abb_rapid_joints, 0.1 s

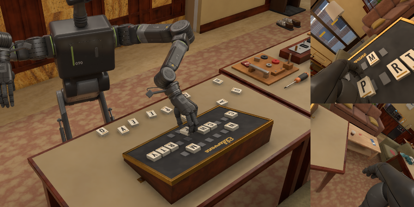R joints 124 88 -82 132 -95 93 -130, 368 -360 216, -1 0 -100, 99 -15 -1, 96, tips 15 -12 123, 21 106 124, 4 106 125, -13 107 122, -28 104 102. L joints 117 37 -119 85 54 -59 83, 685 263 105, 23 10 -97, -92 -31 -25, 41, tips 15 -18 124, 24 -74 125, 6 -74 125, -10 -43 55, -22 -42 51. Torso joints 207. Base. Camera 1721 -274 996, -78 30 -55, 36 93 0
T_ROB_R: MoveAbsJ [124.4,88.5,-81.6,131.6,-94.6,92.9,-130.4], vmax, fine, tool0;
T_ROB_R: g_MoveTo 96.0;
T_ROB_R: Set_thumb [14.9,-12.0,123.1];
T_ROB_R: Set_index [21.1,105.6,124.2];
T_ROB_R: Set_middle [3.9,106.3,125.3];
T_ROB_R: Set_ring [-12.5,106.7,121.6];
T_ROB_R: Set_little [-28.1,104.4,102.2];
T_ROB_L: MoveAbsJ [116.8,37.3,-118.9,85.3,53.6,-58.7,83.1], vmax, fine, tool0;
T_ROB_L: g_MoveTo 40.5;
T_ROB_L: Set_thumb [14.8,-18.0,124.1];
T_ROB_L: Set_index [23.7,-73.5,125.2];
T_ROB_L: Set_middle [6.3,-73.6,125.3];
T_ROB_L: Set_ring [-10.1,-42.8,55.5];
T_ROB_L: Set_little [-22.0,-41.9,50.8];
Set_torso [206.7];
Set_base [0.0,0.0,0.0];

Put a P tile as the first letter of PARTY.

T_ROB_R: MoveAbsJ [124.6,88.5,-81.4,131.6,-94.4,93.1,-130.4], vmax, fine, tool0;
T_ROB_L: MoveAbsJ [115.4,35.7,-119.2,82.4,52.7,-56.3,82.7], vmax, fine, tool0;
T_ROB_L: g_MoveTo 26.0;
T_ROB_L: Set_thumb [16.3,-41.1,119.0];
T_ROB_L: Set_index [22.6,-62.2,123.0];
T_ROB_L: Set_middle [5.4,-62.1,121.4];
T_ROB_L: Set_ring [-10.5,-42.4,55.6];
T_ROB_L: Set_little [-21.5,-41.9,50.7];
Set_torso [205.7];
Set_base [0.1,0.0,0.0];
